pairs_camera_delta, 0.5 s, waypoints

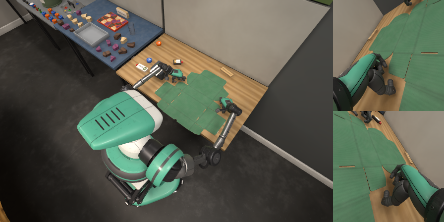R 410 -30 1269, 4 36 93, -9 -93 36, 26, tips 16 19 106, 16 75 108, 6 44 74, -10 41 66, -22 39 60. L 105 -244 1416, 15 47 87, -99 15 9, 25, tips 16 -19 106, 16 -75 107, 6 -44 74, -10 -40 66, -21 -39 59. Base. Camera 1124, -4 -48 -88

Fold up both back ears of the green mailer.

R: position x=+0 y=+3 z=+8 grip=+1 thumb thumb_x=+0 thumb_y=+0 thumb_z=+0 index index_x=+0 index_y=+0 index_z=+0 middle middle_x=+0 middle_y=+0 middle_z=+0 ring ring_x=+0 ring_y=+0 ring_z=+0 little little_x=+1 little_y=+0 little_z=-1 | L: position x=+1 y=+8 z=+13 rotation rx=+0.0 ry=-0.1 rz=+0.1 grip=+1 thumb thumb_x=+0 thumb_y=+1 thumb_z=+1 index index_x=+0 index_y=+0 index_z=+0 middle middle_x=+0 middle_y=+0 middle_z=+0 ring ring_x=+0 ring_y=+0 ring_z=+0 little little_x=+0 little_y=+0 little_z=+0 | base forward=+0 left=+0 turn_left=+0.0
